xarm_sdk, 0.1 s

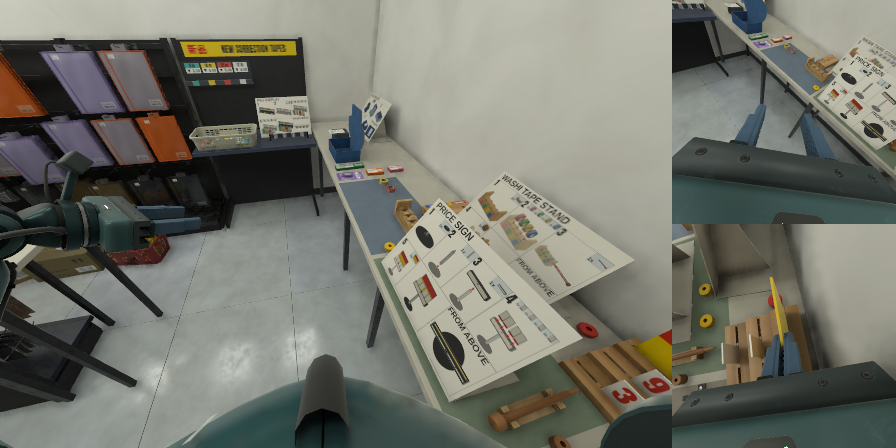R 219 -769 955, 65 11 -75, 17 -99 0, 3. L 457 270 1178, 69 -54 -48, -62 -79 0, 50. Base. Camera 114 -4 1445, 76 -3 -65, -4 -100 0
right.set_servo_cartesian([218.8, -769.1, 955.4, 179.8, -41.5, 10.0])
right.set_gripper_position(25)
left.set_servo_cartesian([456.7, 270.3, 1178.3, 180.0, -61.5, -38.1])
left.set_gripper_position(385)
base.move(0.0, 0.0, 0.0)

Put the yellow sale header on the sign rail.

right.set_servo_cartesian([218.8, -769.1, 978.4, 179.9, -41.4, 10.0])
right.set_gripper_position(0)
left.set_servo_cartesian([456.6, 270.3, 1178.2, 180.1, -61.4, -38.4])
base.move(0.1, 0.0, 0.0)
